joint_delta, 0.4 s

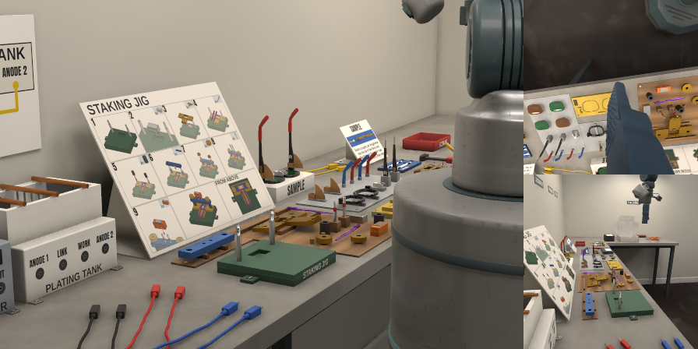R joints 44 32 90 0 58 -44, 459 -406 287, 0 0 -100, 0 100 0, 90. Torso joints 259. Base. Camera -688 866 454, 81 -55 -21, -56 -83 -1

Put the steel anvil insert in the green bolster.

R499501500500499501500 T471 B500500500
